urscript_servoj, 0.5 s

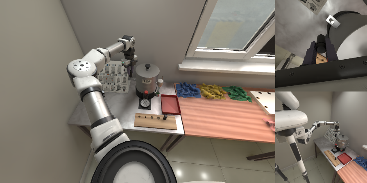R joints -34 104 100 69 73 86 -74, 870 -2 276, -1 0 -100, 65 -76 0, 23. Torso joints 673. Base. Camera 248 -6 742, 67 -5 -74, -8 -100 0
servoj([-0.5894, 1.8112, 1.7415, 1.1958, 1.2804, 1.5081, -1.2841])
rq_move(202)
set_torso([0.673])
set_base([0.000, 0.000, 0.0000])

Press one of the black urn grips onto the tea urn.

servoj([-0.4110, 1.7691, 1.7656, 0.8668, 1.2983, 1.5536, -1.1422])
rq_move(255)
